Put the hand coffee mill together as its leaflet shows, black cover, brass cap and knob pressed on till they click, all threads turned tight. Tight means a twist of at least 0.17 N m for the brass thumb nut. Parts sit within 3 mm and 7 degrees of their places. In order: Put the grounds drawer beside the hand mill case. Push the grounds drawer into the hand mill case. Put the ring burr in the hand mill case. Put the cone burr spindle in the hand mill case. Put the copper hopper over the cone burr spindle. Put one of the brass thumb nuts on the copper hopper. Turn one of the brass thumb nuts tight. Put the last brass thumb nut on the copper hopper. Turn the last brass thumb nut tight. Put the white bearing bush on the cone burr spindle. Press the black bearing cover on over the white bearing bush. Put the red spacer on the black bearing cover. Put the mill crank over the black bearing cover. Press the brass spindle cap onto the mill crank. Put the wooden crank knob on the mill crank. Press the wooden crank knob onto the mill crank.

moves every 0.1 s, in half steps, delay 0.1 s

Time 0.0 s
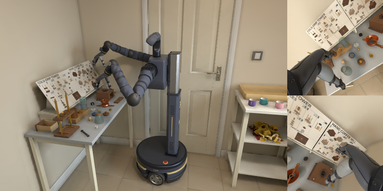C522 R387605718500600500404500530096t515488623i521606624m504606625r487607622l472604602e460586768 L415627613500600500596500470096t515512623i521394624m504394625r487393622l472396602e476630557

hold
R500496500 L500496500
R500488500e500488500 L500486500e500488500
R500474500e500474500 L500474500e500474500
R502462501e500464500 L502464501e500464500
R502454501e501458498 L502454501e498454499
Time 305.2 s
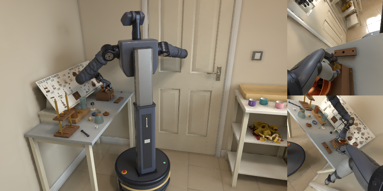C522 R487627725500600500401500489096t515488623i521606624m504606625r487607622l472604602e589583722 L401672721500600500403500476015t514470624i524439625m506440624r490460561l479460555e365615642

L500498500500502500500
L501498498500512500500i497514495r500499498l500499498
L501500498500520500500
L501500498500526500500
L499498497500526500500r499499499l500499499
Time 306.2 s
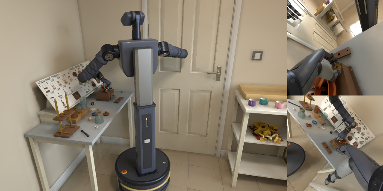C522 R487627725500600500401500489096t515488623i521606624m504606625r487607622l472604602e589583722 L402672722500600500400500508014t519470624i524438626m506443624r490458556l478458551e366615651

L500498496500526500500t499468486
L500498496500528500500
L500500496499528502500
L500498496499528502500t497470486
L498498495500528500500
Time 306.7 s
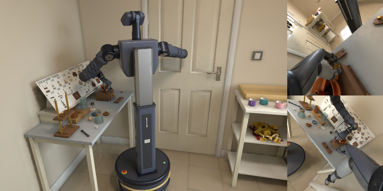C522 R487627725500600500401500489096t515488623i521606624m504606625r487607622l472604602e589583722 L401672722500600500406500535011t521468624i527440625m504443624r490457556l478458551e368614656

L497498494498528499500t494470486
L497498494497526501500
L498498492499516502500t492470487i494521491
L498498492t494478491i495516494m501507496
L498498495500496500500t496492498i497505499m501502499
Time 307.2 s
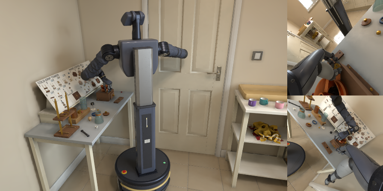C522 R487627726500600500401500489096t515488623i521606624m504606625r487607622l472604602e589583722 L401672722500600500414500552010t523467623i527440625m504445624r490457556l478458551e370614662

L499498497500488500500t499501500i499499500m500499500
Lt499502500i501498500m500497500
Lt499503500i501497500m500496500
Lt499503500i500496500m500496500
Lt495506501i499495500m501491501r500502504l501502502
